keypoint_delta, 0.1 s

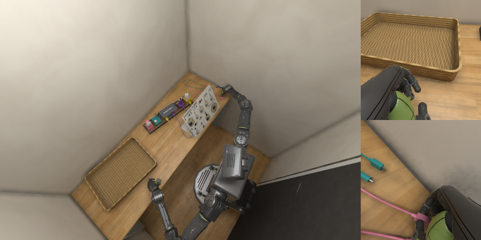R 340 1438 1015, -17 98 -10, 31 15 94, 1, tips 18 34 106, 18 57 108, 7 43 71, -9 40 63, -21 39 57. L -283 1350 157, 23 84 48, 96 -13 -23, 11, tips 17 -29 106, 17 -66 108, 6 -44 74, -10 -40 66, -21 -39 60. Base. Camera 1449, -6 89 45, 100 7 0

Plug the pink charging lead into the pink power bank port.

R499495500502501504499500496t501513493i503485491m500500497r500500498l500501498 L500500500495501501504499499t500500500i500501500m500500500r500500500l500500500 B500500500
